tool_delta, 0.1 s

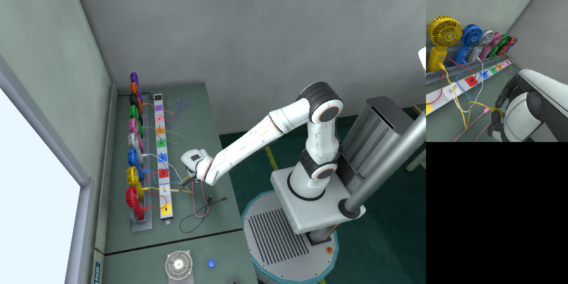R -103 987 627, -2 99 12, -48 -12 87, 1, tips 25 50 155, 26 82 156, 9 63 94, -14 60 83, -30 58 76. Base. Camera 1137, -1 77 64, 100 1 0

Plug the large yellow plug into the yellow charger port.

R535466509502507516499t500503498i500497499m500500500r500500500l501500500 B500500500
